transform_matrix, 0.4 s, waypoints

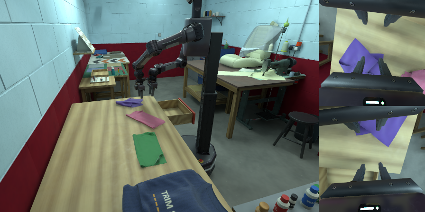R 413 11 873, 13 -2 -99, 54 -83 9, 40. L 502 70 872, -1 -11 -99, -55 83 -9, 40. Base. Camera 225 1534 1463, 7 -90 -42, -100 -7 0
right matrix: 0.830 0.543 0.126 0.413 0.550 -0.835 -0.023 0.011 0.093 0.089 -0.992 0.873; gripper: 0.040
left matrix: -0.833 -0.553 -0.007 0.502 -0.549 0.829 -0.109 0.070 0.067 -0.087 -0.994 0.872; gripper: 0.040
base: 0.000 0.000 0.000

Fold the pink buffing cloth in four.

right matrix: 0.830 0.543 0.127 0.413 0.550 -0.835 -0.021 0.008 0.094 0.087 -0.992 0.873
left matrix: -0.833 -0.553 -0.008 0.502 -0.549 0.829 -0.106 0.067 0.065 -0.084 -0.994 0.872
base: -0.004 0.016 0.018
